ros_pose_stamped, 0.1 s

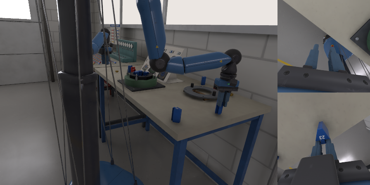R 273 -562 71, 0 0 -100, 55 -83 0, 14. L 409 335 131, 0 0 -100, -4 -100 0, 28. Base. Camera -624 -652 402, 79 51 -34, 55 -83 4
right_pose: {position: {x: 0.2735, y: -0.5617, z: 0.0710}, orientation: {x: 0.957, y: 0.289, z: -0.001, w: 0.000}}
right_gripper: {position: 0.0145}
left_pose: {position: {x: 0.4091, y: 0.3346, z: 0.1312}, orientation: {x: 1.000, y: -0.020, z: 0.000, w: 0.000}}
left_gripper: {position: 0.0285}
base: {forward: 0.0000, left: 0.0000, turn_left: 0.000}

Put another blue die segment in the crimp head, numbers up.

right_pose: {position: {x: 0.2828, y: -0.5550, z: 0.1077}, orientation: {x: 0.952, y: 0.305, z: -0.001, w: 0.000}}
right_gripper: {position: 0.0075}
left_pose: {position: {x: 0.4089, y: 0.3353, z: 0.1311}, orientation: {x: 1.000, y: -0.020, z: 0.000, w: 0.000}}
base: {forward: 0.0001, left: 0.0001, turn_left: 0.000}
